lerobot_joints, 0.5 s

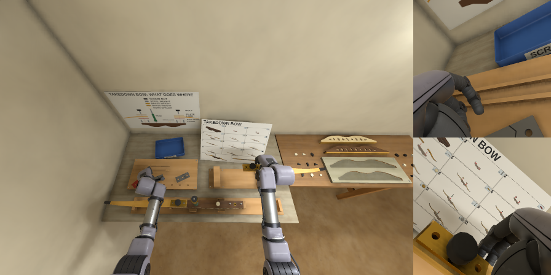R joints 6 1 99 1 -68 0, 516 -279 205, 0 -1 -100, 100 0 0, 33, tips 15 23 124, 23 71 125, 5 70 125, -12 43 56, -28 40 51. L joints 7 1 64 -27 -42 49, 503 332 58, 1 -1 -100, -84 -54 0, 29, tips 15 -16 108, 24 -77 109, 5 -44 74, -11 -40 66, -27 -37 59. Torso joints 719. Base. Head 0 58. Camera 229 0 968, 53 0 -85, 0 -100 0
{"right_j1.pos": 5.8, "right_j2.pos": 1.2, "right_j3.pos": 98.8, "right_j4.pos": 0.9, "right_j5.pos": -67.6, "right_j6.pos": 0.0, "right_grip.pos": 34, "right_thumb_x.pos": 15.2, "right_thumb_y.pos": 22.8, "right_thumb_z.pos": 124.3, "right_index_x.pos": 22.6, "right_index_y.pos": 70.6, "right_index_z.pos": 125.4, "right_middle_x.pos": 5.0, "right_middle_y.pos": 70.5, "right_middle_z.pos": 125.4, "right_ring_x.pos": -11.8, "right_ring_y.pos": 43.2, "right_ring_z.pos": 56.2, "right_little_x.pos": -27.8, "right_little_y.pos": 40.4, "right_little_z.pos": 50.7, "left_j1.pos": 7.5, "left_j2.pos": 1.3, "left_j3.pos": 63.6, "left_j4.pos": -26.9, "left_j5.pos": -41.8, "left_j6.pos": 48.6, "left_grip.pos": 30, "left_thumb_x.pos": 15.2, "left_thumb_y.pos": -16.3, "left_thumb_z.pos": 108.4, "left_index_x.pos": 23.6, "left_index_y.pos": -76.6, "left_index_z.pos": 109.5, "left_middle_x.pos": 5.0, "left_middle_y.pos": -43.7, "left_middle_z.pos": 73.7, "left_ring_x.pos": -11.3, "left_ring_y.pos": -40.4, "left_ring_z.pos": 65.6, "left_little_x.pos": -27.0, "left_little_y.pos": -37.4, "left_little_z.pos": 59.2, "t1.pos": 718.7, "forward.pos": 0.0, "left.pos": 0.0, "turn_left.pos": 0.0, "pan.pos": 0.0, "tilt.pos": 57.9}

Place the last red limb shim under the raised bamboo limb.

{"right_j1.pos": 5.9, "right_j2.pos": 1.2, "right_j3.pos": 98.8, "right_j4.pos": 0.8, "right_j5.pos": -67.6, "right_j6.pos": 0.0, "right_grip.pos": 18, "right_thumb_x.pos": 16.8, "right_thumb_y.pos": 42.7, "right_thumb_z.pos": 119.3, "right_index_x.pos": 21.6, "right_index_y.pos": 60.6, "right_index_z.pos": 123.2, "right_middle_x.pos": 5.0, "right_middle_y.pos": 60.7, "right_middle_z.pos": 122.2, "right_ring_x.pos": -11.7, "right_ring_y.pos": 43.2, "right_ring_z.pos": 56.1, "right_little_x.pos": -27.8, "right_little_y.pos": 40.4, "right_little_z.pos": 50.6, "left_j1.pos": 6.7, "left_j2.pos": 8.7, "left_j3.pos": 65.1, "left_j4.pos": -24.9, "left_j5.pos": -49.8, "left_j6.pos": 63.0, "left_grip.pos": 30, "left_thumb_x.pos": 15.3, "left_thumb_y.pos": -16.2, "left_thumb_z.pos": 108.4, "left_index_x.pos": 23.5, "left_index_y.pos": -76.8, "left_index_z.pos": 109.5, "left_middle_x.pos": 5.0, "left_middle_y.pos": -43.7, "left_middle_z.pos": 73.2, "left_ring_x.pos": -11.3, "left_ring_y.pos": -40.2, "left_ring_z.pos": 66.0, "left_little_x.pos": -27.2, "left_little_y.pos": -37.1, "left_little_z.pos": 59.2, "t1.pos": 718.8, "forward.pos": 0.0, "left.pos": -0.1, "turn_left.pos": 0.0, "pan.pos": 0.0, "tilt.pos": 57.9}
